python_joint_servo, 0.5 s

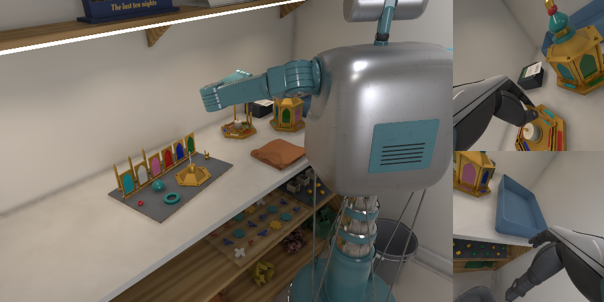R joints 10 25 -5 139 18 -102 23, 399 -253 142, 0 0 -100, 100 0 0, 96, tips 15 -12 123, 21 106 124, 4 106 125. L joints 60 60 -63 97 56 -48 28, 563 315 133, 8 -5 -100, -97 21 -8, 0, tips 16 -37 124, 16 -56 126, 7 -45 63. Torso joints 348. Base. Camera -878 512 733, 87 -4 -50, -8 -100 -6
right.servo_j([0.174, 0.444, -0.093, 2.424, 0.323, -1.773, 0.396])
right.gripper.move(0.096)
right.move_thumb(0.015, -0.012, 0.123)
right.move_index(0.021, 0.106, 0.124)
right.move_middle(0.004, 0.106, 0.125)
left.servo_j([1.044, 1.052, -1.095, 1.693, 0.983, -0.845, 0.485])
left.gripper.move(0.000)
left.move_thumb(0.016, -0.037, 0.124)
left.move_index(0.016, -0.056, 0.126)
left.move_middle(0.007, -0.045, 0.063)
torso.move(0.348)
base.move(0.000, 0.000, 0.000)

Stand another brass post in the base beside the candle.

right.servo_j([0.177, 0.443, -0.095, 2.423, 0.322, -1.774, 0.397])
left.servo_j([1.022, 1.041, -1.101, 1.668, 0.970, -0.816, 0.480])
left.move_thumb(0.017, -0.050, 0.119)
left.move_index(0.019, -0.041, 0.120)
